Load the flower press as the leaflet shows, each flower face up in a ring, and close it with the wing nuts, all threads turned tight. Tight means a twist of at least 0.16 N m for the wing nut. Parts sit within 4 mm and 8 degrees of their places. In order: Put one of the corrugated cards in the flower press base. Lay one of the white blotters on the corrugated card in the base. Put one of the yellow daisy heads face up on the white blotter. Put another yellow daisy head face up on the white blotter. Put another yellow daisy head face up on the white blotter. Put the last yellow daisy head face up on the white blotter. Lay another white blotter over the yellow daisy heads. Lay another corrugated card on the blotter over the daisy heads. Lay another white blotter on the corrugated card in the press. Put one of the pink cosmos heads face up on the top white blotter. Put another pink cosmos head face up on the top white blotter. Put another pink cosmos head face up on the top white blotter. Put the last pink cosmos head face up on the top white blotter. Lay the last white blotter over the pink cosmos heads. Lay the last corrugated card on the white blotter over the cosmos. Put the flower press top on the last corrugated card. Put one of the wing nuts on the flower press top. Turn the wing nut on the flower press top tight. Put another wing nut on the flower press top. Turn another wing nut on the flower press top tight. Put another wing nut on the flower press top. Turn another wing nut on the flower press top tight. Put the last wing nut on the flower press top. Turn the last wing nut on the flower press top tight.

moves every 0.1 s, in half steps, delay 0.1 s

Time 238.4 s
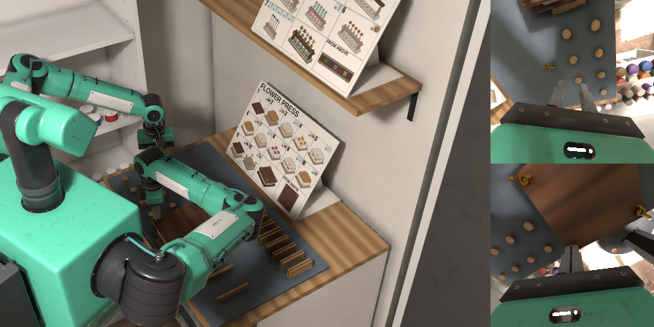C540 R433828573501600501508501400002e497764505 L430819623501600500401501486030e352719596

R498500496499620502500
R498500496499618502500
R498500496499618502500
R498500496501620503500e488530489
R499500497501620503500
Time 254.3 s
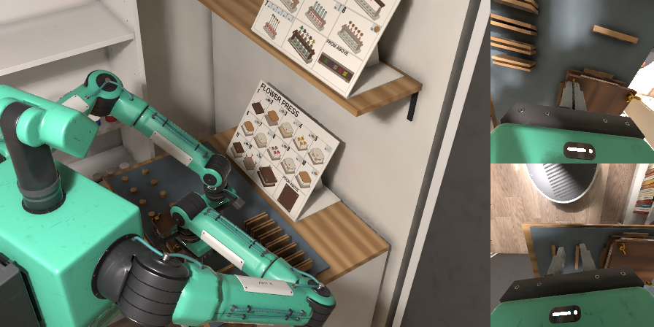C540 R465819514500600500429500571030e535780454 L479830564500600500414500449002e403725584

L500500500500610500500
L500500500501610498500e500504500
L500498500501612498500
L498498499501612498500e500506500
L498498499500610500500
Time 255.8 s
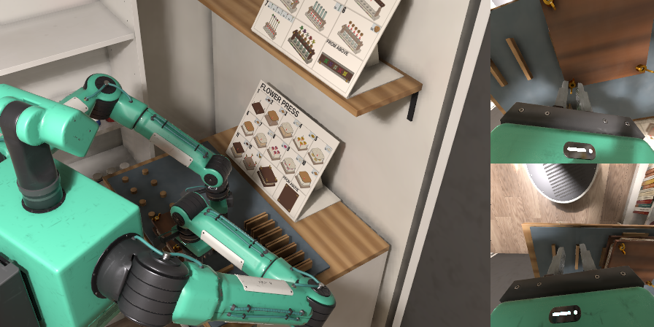C540 R465819514500600500429500571030e535780454 L480830563500600500485500599017e402728585

L498498499501492498500
L498498499501450498500e503500499
L498498499500404500500
L498498499500384500500e506496497
L497498501500382500500
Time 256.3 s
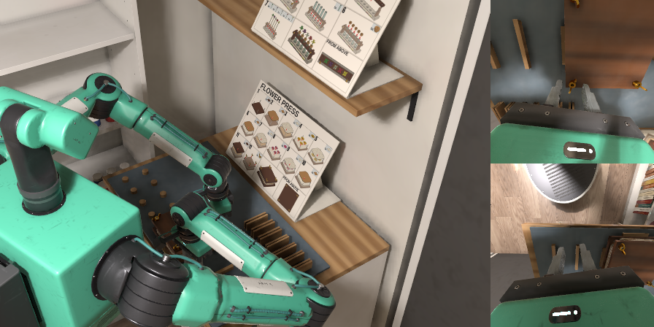C540 R465819514500600500429500571030e535781454 L480830563500600500460500592039e402728585

L496500500500380500500e506498497
L496500500500380500500
L497498498500382500500e503498499
L497500498500382500500
L498498499500380500500e504496498
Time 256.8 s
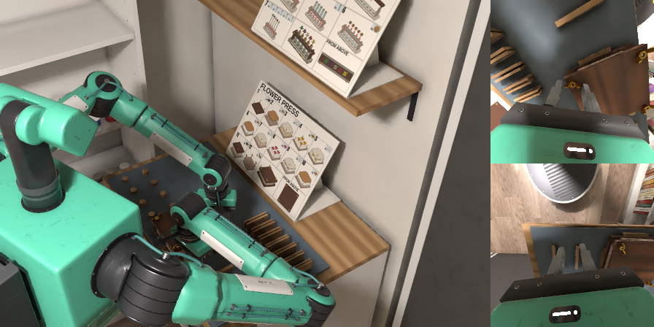C540 R465819514500600500429500571030e535780454 L480829564500600500400500504039e403726584

L497496498500380500500
L496498495500380500500e505498498
L498498496500380500500e506498497
L498498499500380500500e506496497
L497500498498380499500e504496498
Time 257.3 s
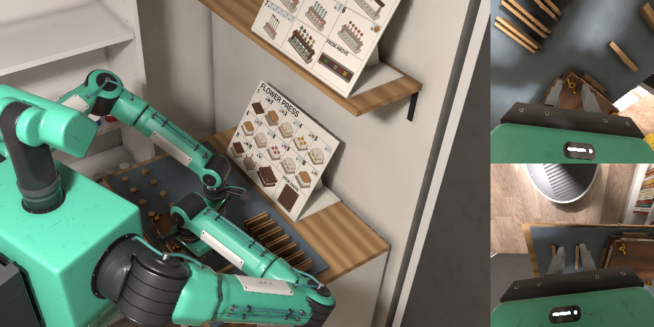C540 R465819514500600500429500571030e535780454 L479829563500600500463500407039e404724584

L498498496498382499500
Re502500501 L499498497500382500500e507494495
L498498499500380500500
L499498497500380500500e510494494
L499498497500382500500
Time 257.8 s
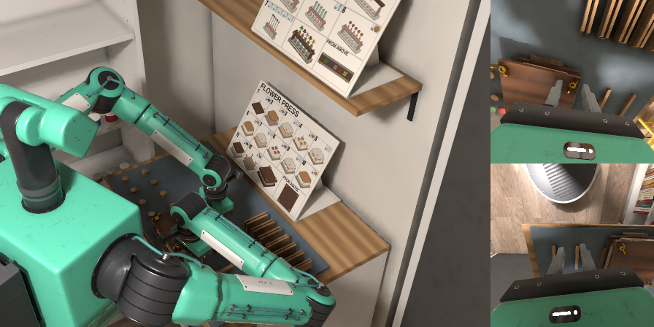C540 R465819514500600500429500571030e535780454 L479830563500600500568500426039e405722583

L499496497500382500500
L498498499500380500500e493520505
L500498500500380500500
L500500500500380500500e504502498
L498498499500390500500
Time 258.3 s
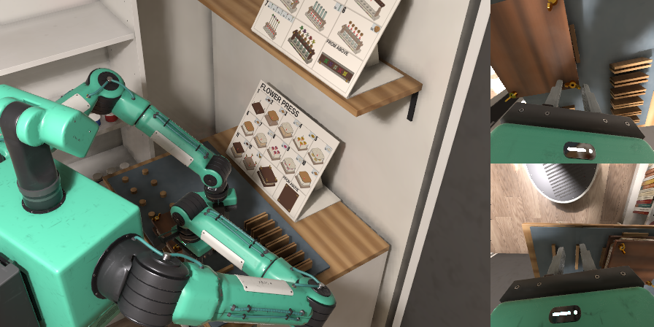C540 R465819514500600500429500571030e535780454 L480830563500600500596500529039e405723583

L499498497501432498500
L499498497501474498500
hold
hold
L498498499500502500461
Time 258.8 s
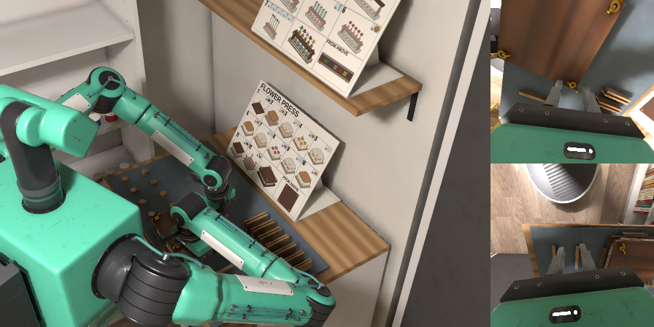C540 R465819514500600500429500571030e535780454 L480830563500600500567500574039e406722583

hold
L498498499
hold
L498498499500508500500
L498498499500550500500e500506500
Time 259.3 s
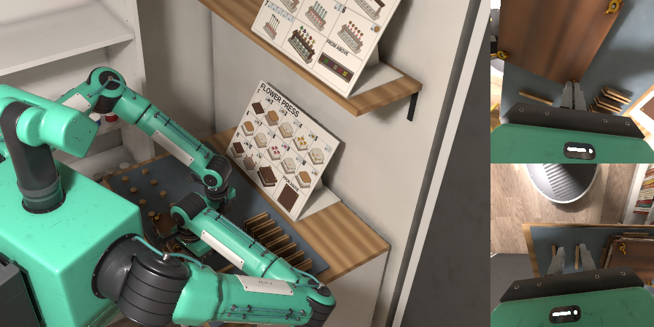C540 R465819514500600500429500571030e535780454 L480830563500600500568500574002e406722583

L497498498500594500500
L496498500500614500500e496512502
L496498500500618500500
L496498500500620500500e494508503
L496498500500620500500
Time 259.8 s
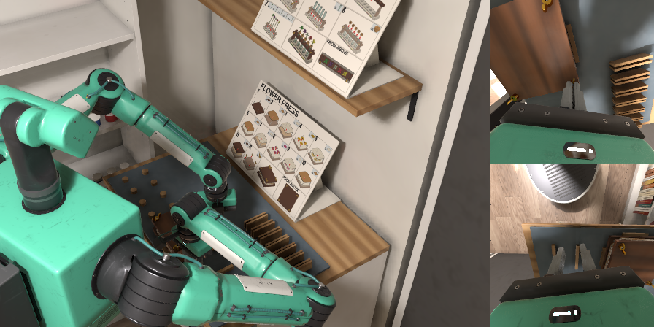C540 R465819514500600500429500571030e535780454 L480830563500600500599500513002e405724583

L497498501500618500500e496510502
L497498501500618500500
L497498501500620500500e502504501
L497498501500620500500
L497498501500618500500
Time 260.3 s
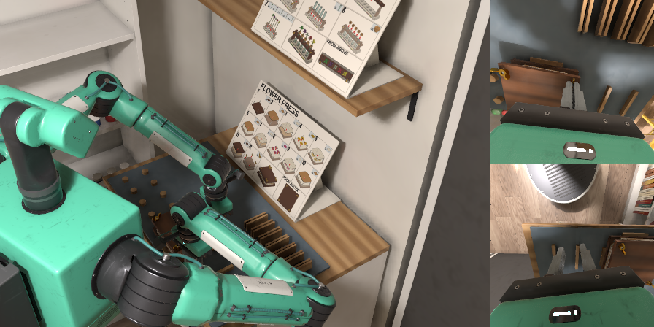C540 R465819514500600500429500571030e535780454 L479830563500600500555500416002e403725584

L497498501501618498500e502506501
L500498500501620498500
L500498500502620501500
L500498500500620500500e497508501
L500498500501620498500
